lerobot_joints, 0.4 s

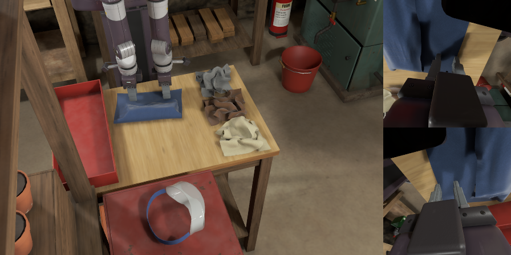R joints -22 51 38 84 3 7 -61, 383 -57 813, -1 0 -100, 98 -18 -1, 31. L joints -19 74 -5 108 -13 3 -67, 406 72 813, 1 1 -100, -99 16 -1, 30. Torso joints 814. Base. Camera 1568 -89 1874, -66 15 -74, 25 97 -3
{"right_j1.pos": -22.1, "right_j2.pos": 51.3, "right_j3.pos": 38.5, "right_j4.pos": 83.6, "right_j5.pos": 3.2, "right_j6.pos": 6.8, "right_j7.pos": -60.8, "right_grip.pos": 33, "left_j1.pos": -19.0, "left_j2.pos": 73.7, "left_j3.pos": -4.6, "left_j4.pos": 107.9, "left_j5.pos": -13.2, "left_j6.pos": 2.6, "left_j7.pos": -67.1, "left_grip.pos": 32, "t1.pos": 813.6, "forward.pos": 0.0, "left.pos": 0.0, "turn_left.pos": 0.0}

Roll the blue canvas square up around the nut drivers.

{"right_j1.pos": -21.8, "right_j2.pos": 52.1, "right_j3.pos": 37.8, "right_j4.pos": 82.7, "right_j5.pos": 2.6, "right_j6.pos": 8.0, "right_j7.pos": -60.4, "right_grip.pos": 23, "left_j1.pos": -19.2, "left_j2.pos": 73.5, "left_j3.pos": -3.7, "left_j4.pos": 106.5, "left_j5.pos": -16.8, "left_j6.pos": 3.0, "left_j7.pos": -63.3, "left_grip.pos": 23, "t1.pos": 812.9, "forward.pos": 0.0, "left.pos": 0.0, "turn_left.pos": 0.0}
